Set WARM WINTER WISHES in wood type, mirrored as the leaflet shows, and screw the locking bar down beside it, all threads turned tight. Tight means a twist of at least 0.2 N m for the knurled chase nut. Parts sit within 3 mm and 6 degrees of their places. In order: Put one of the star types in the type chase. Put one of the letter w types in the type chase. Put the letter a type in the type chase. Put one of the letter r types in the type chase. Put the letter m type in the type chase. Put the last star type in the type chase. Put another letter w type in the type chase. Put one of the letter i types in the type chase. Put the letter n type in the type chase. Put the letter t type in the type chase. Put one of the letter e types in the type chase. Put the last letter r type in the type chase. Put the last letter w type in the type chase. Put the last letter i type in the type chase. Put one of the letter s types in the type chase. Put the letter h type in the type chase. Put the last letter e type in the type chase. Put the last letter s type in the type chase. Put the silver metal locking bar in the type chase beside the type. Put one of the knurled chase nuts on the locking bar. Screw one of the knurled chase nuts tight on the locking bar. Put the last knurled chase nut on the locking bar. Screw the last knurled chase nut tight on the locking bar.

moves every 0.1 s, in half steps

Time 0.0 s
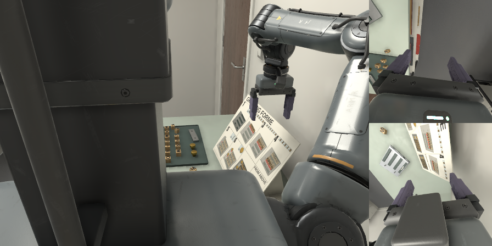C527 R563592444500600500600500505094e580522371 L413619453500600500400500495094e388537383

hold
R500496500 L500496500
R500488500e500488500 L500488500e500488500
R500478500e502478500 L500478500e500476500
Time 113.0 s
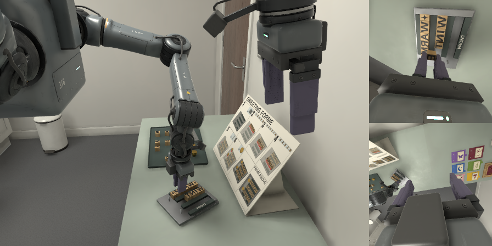C527 R535542344515599499504499400094e454468318 L492655441494599512546513412021e490550496

L512514473502476500500
L507514486500486500500
L504514494500494500500
L500510498500498500500
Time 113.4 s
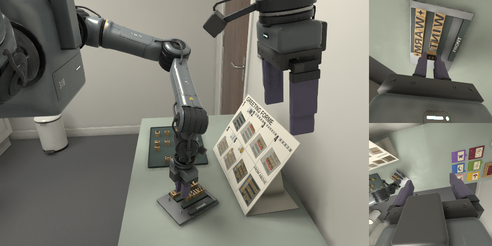C527 R535542344515599499504499400094e454468318 L494658437492599512557514419021e490553491

L498506498
L500504502
hold
hold
hold
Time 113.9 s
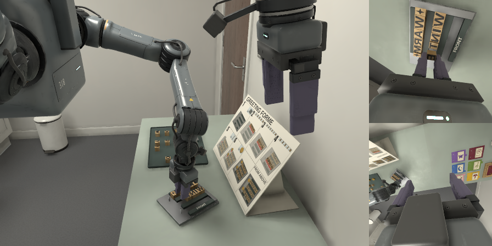C527 R535542344515599499504499400094e454468318 L493659437492599511557514419021e490553491

L500508500
L500518500
L500520500
L500518500
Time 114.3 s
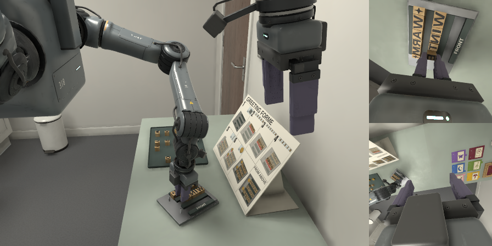C527 R535542344515599499504499400094e454468318 L493662437492599512557514419021e489555490

L502512498
L502506496498500500500
L502504498494498494500
L500508502487498491500
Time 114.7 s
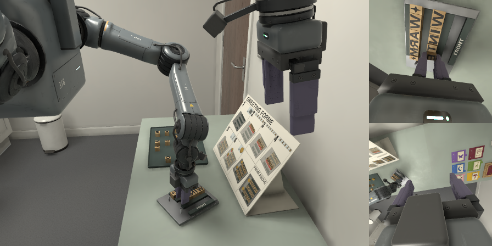C527 R535542344515599499504499400094e454468318 L494664436494599509558511419021e489556491

L502510504485500489500
L502510504487500491500
L500506502492500495500
hold
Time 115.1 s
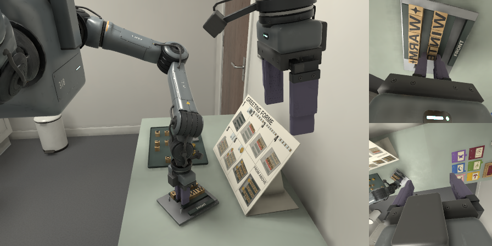C527 R535542344515599500504499400094e454468318 L494666437500600500558500419021e488557499

hold
L500500500500500500510
L500500500500500500507
hold
hold
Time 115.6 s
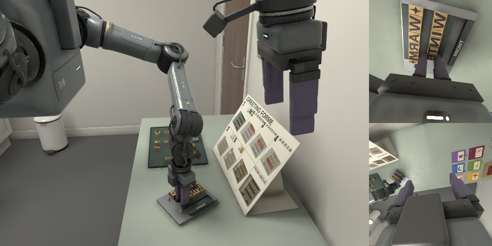C527 R535542344515599499504499400094e454468318 L494666437500600500558500419023e488557499

hold
hold
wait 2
L500492500
L500482502500502500506
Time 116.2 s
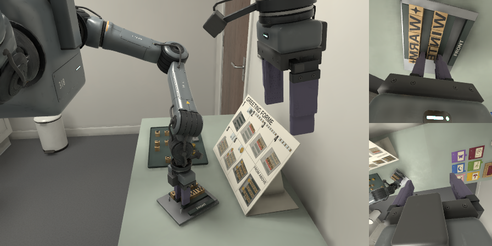C527 R535542344515599499504499400094e454468318 L494666437500600500558500419028e488557499

L501468512500510500500
L498458528500518500500
L496464560500534500500
L496478590500550500500e495454574
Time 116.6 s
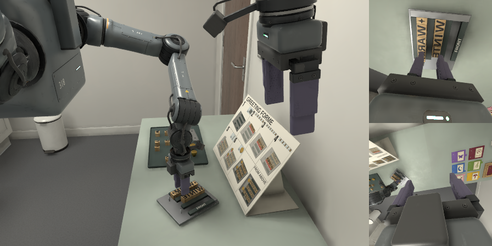C527 R535542344515599499504499400094e454468318 L493658444501600500545500411034e489550507

L493490613500564502500e487450585
L492496621500578502500
L492500623500586500500
L492500625500590500500
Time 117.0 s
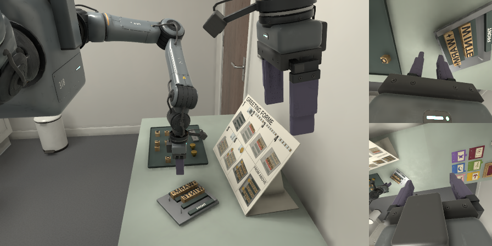C527 R535542344515599500504499400094e454468318 L492656470500600500490500401034e484540527

L492500625500594500500
L492498625500594500500
L492500621500590500500e435476584
L493500615500584500500e421502583
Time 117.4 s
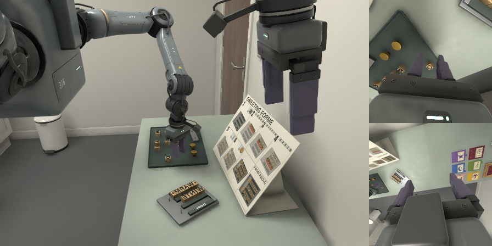C527 R535542344515599500504499400094e454468318 L490656498500600500428500431034e472532546

L493502609500576500500e411516580
L494502601500566500500e414514568
L494506589502552500500e431514547
L497512572502542500500e444516534
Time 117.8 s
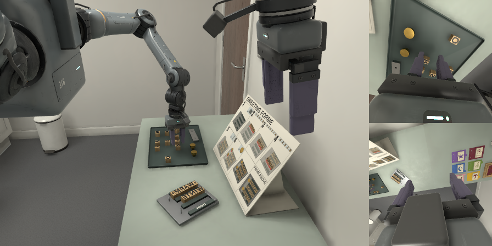C527 R535542344515599500504499400094e454468318 L489657520500600500403500474034e454535561

L497518552500530500500e459522521
L498522536500520500500e477520510
L499522518500512500500e490516503
L500518506500506500500
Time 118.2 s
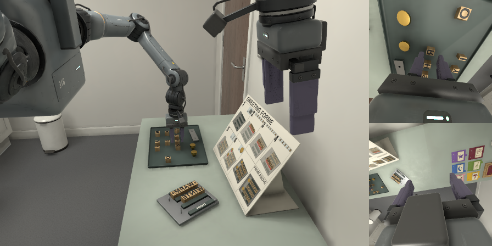C527 R535542344515599499504499400094e454467318 L488661529500600500400500491034e448539563

L502512500500504500500
L500506498
hold
hold
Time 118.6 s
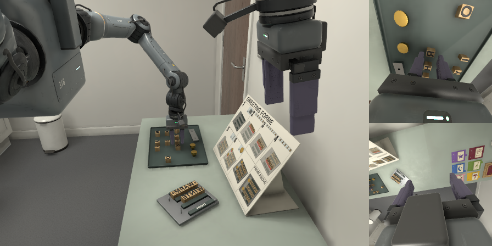C527 R535542344515599499504499400094e454468318 L488663529500600500400500493034e448540563

hold
L500506502
L500514502
L500520500
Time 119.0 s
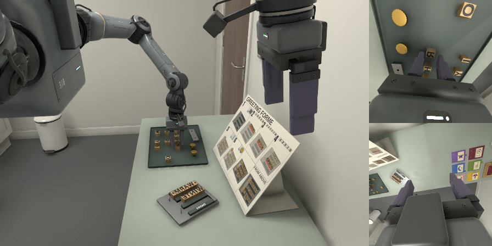C527 R535542344515599499504499400094e454468318 L488665529500600500400500493034e449541563

L500520500500500500481
L500514500
L500510500
hold
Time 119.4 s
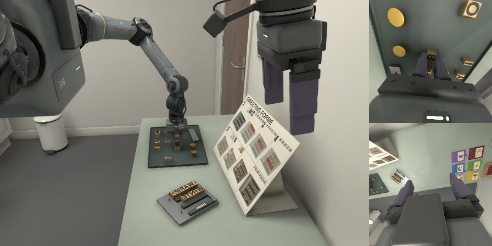C527 R535542344515599499504499400094e454468318 L488668529500600500400500493021e450543562

hold
hold
L500502500500500498491
hold
hold
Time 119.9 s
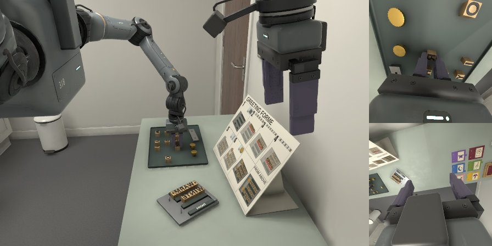C527 R535542344515599500504499400094e454468318 L488668529500600500400500493021e449543562

L500494500
L500484500
L500464498500498500500
L501450492500492500500
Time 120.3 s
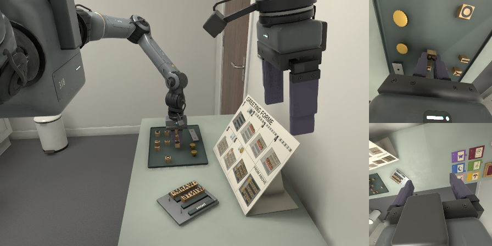C527 R535542344515599500504499400094e454468318 L488662529501600500400501491021e448541563

L502452470502482500500
L502462442502468500500
L504474412500452498500
L503488394502440496500e560514462
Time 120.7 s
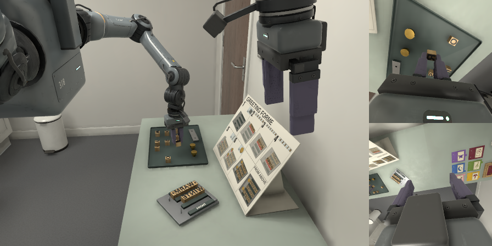C527 R535542344515599499504499400094e454468318 L489655514502600501407502463021e450540562

L502494382502428496500
L506494379502420496500
L505496383504418496500
L503498384506416498500
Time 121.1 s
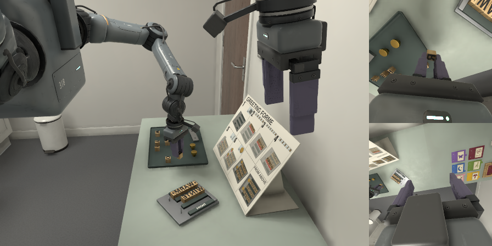C527 R535542344515599499504499400094e454468318 L490654487504600505445506417021e467546548

L503498384506414498500
L502496382506412498500e571526385
L500496382504414500500e574494369
L503496384504418500500e567472363
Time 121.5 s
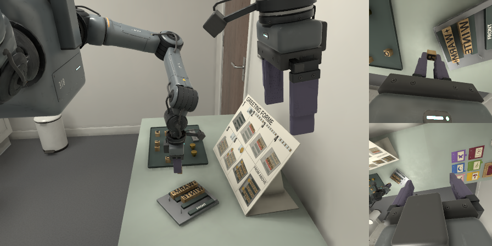C527 R535542344515599499504499400094e454468318 L490653461499599510507510401021e483551522

L503496394506430500500e550472373
L500498404504440502500e529488392
L499504418502452502500e515498415
L500510434502464500500e507500427
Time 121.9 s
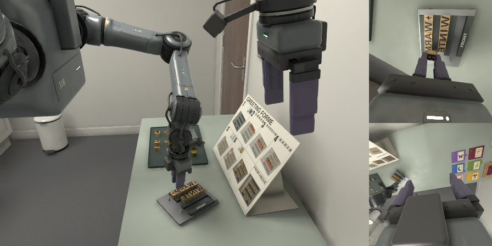C527 R535542344515599499504499400094e454468318 L490653441494599512547513413021e491548497

L501518452500474500500
L502522468500482500500
L501520484500490500500
L500516494500496500500
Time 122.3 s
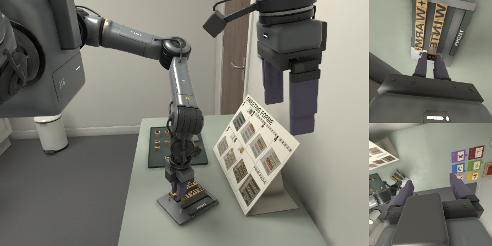C527 R535542344515599499504499400094e454468318 L490658434492599511557514419021e491551489

L500512500500498500500
L500506498
hold
L500500500
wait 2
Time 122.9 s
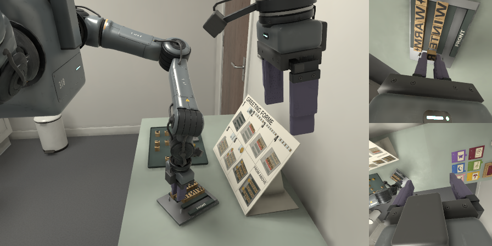C527 R535542344515599499504499400094e454468318 L490659434492599511557514419021e490552488

L500510500
L500520500
L500522500
L500518500
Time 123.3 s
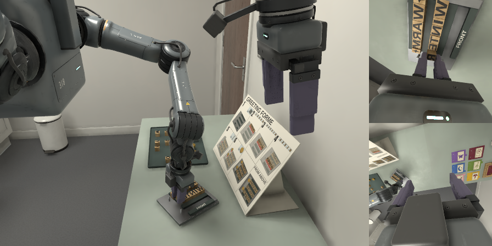C527 R535542344515599499504499400094e454468318 L490662434492599511557514419021e489554488

L502510498
L502506496
L502506498494500494500
L500508502485500491500
